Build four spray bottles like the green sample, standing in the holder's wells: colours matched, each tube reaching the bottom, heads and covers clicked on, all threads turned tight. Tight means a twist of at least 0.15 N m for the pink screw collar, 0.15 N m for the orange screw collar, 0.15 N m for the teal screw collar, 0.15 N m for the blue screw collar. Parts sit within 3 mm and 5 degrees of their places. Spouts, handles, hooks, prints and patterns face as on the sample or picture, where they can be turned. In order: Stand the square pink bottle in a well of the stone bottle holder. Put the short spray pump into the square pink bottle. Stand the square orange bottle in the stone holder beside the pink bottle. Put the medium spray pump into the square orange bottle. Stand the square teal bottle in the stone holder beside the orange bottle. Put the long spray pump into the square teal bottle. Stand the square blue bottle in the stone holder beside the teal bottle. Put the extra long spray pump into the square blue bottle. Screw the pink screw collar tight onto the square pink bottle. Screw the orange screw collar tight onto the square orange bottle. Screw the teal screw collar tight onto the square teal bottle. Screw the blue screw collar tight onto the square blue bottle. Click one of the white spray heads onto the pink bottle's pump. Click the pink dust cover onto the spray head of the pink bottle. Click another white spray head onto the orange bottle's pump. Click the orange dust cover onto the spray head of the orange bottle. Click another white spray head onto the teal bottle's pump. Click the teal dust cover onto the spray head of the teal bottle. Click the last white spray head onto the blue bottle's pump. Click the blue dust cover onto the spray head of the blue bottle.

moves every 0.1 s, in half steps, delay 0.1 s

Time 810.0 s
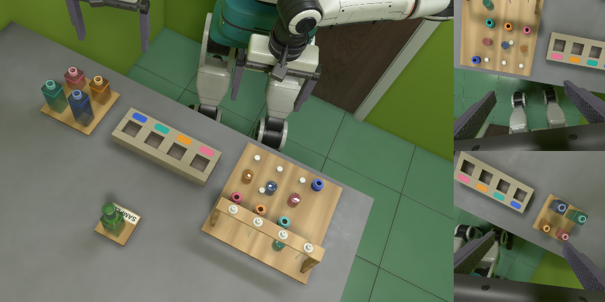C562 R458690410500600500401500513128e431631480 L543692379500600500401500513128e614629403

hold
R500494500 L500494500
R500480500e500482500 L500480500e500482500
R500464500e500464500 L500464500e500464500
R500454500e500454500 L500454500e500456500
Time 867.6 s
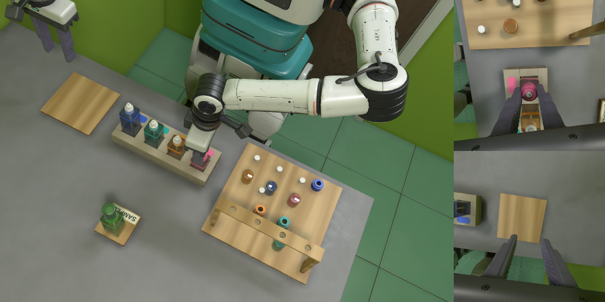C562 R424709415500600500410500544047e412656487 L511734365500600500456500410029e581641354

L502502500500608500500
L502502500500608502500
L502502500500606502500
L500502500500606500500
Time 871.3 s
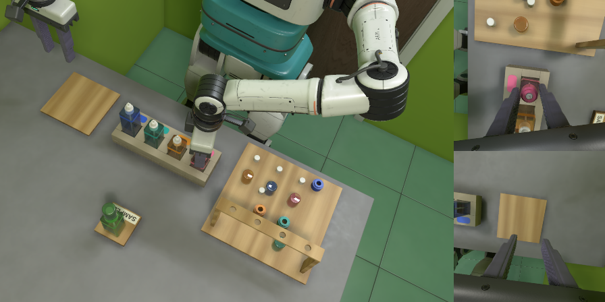C562 R424709415500600500410500544047e412656487 L511735364500600500503500400037e580639354

L500500500500392500500e493484505
L500502500500392500500
L500500500500392500500
L500500500500392500500
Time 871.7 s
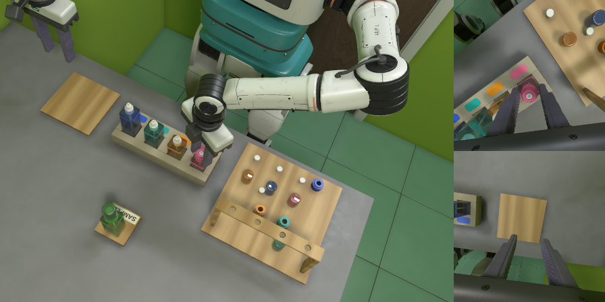C562 R424709415500600500410500544047e412656487 L511735365500600500575500433037e579636355

L500500500500392500500e491480509
L500500500500394500500
L500498500500394500500
L500500500502392500500
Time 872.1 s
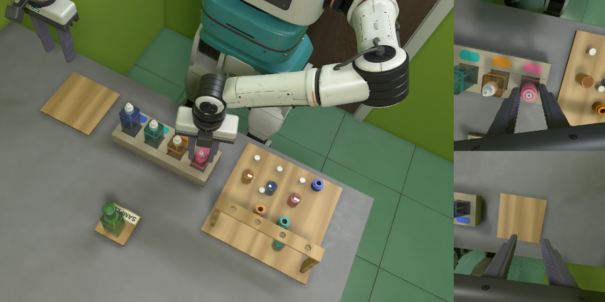C562 R424709415500600500410500544047e412656487 L511735364500600500600500509037e578632357

L500500500502392500500
L500500500500392498500e482476514
L500500500500400498500
L498500500500438500500
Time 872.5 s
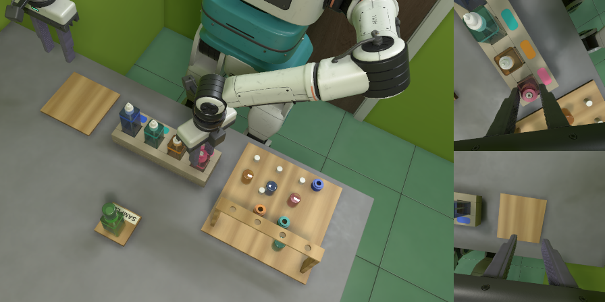C562 R424709415500600500410500544047e412656487 L511734364500600500562500578037e575628359

L500500500500478500500
hold
L500500500500502500485
hold
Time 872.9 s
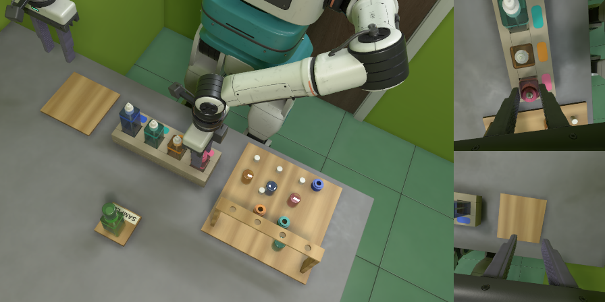C562 R424709415500600500410500544047e412656487 L511734364500600500546500589037e575627359

hold
hold
hold
hold
L500500500500506500491
